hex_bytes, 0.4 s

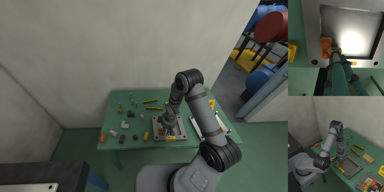R 161 826 416, -1 100 1, 65 0 76, 23. Base. Camera 1696, 0 72 70, 100 0 0

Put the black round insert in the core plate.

8018007D4800800800B8E800800800
